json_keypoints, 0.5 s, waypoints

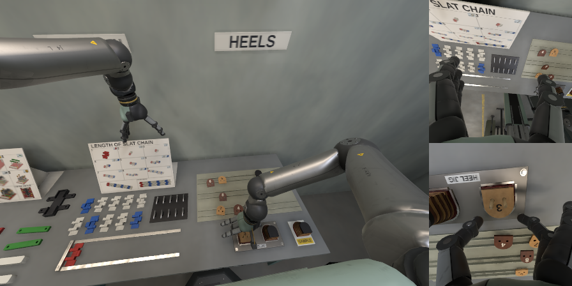R 317 -176 855, 2 2 -100, 4 100 2, 59, tips 0 -40 144, 23 99 132, 0 37 146, -23 99 133. L 640 221 1197, 0 0 -100, 0 -100 0, 126, tips 0 76 145, 23 -74 147, 0 -74 147, -23 -74 147. Base. Camera 137 -12 1593, 71 -10 -69, -14 -99 0
{"right": {"points": [315.1, -178.6, 975.1, 315.7, -215.8, 854.4, 319.0, -137.2, 855.9], "thumb": [0.0, -39.5, 144.5], "index": [23.0, 98.7, 132.3], "middle": [0.0, 36.8, 146.2], "ring": [-23.0, 98.8, 132.7]}, "left": {"points": [639.8, 220.8, 1317.2, 639.6, 147.8, 1197.2, 639.6, 293.9, 1197.3], "thumb": [0.0, 75.7, 144.9], "index": [23.0, -74.1, 146.5], "middle": [0.0, -74.1, 146.5], "ring": [-23.0, -74.0, 146.5]}, "base": [0.0, 0.0, 0.000]}

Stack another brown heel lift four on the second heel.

{"right": {"points": [417.7, -179.4, 979.7, 415.6, -218.4, 859.5, 420.9, -138.9, 860.0], "thumb": [0.0, -39.7, 144.5], "index": [23.0, 102.1, 129.6], "middle": [0.0, 37.2, 146.2], "ring": [-23.0, 103.1, 128.3]}, "left": {"points": [640.3, 221.1, 1316.7, 640.2, 148.1, 1196.7, 640.2, 294.2, 1196.8]}, "base": [0.0, 0.1, 0.000]}
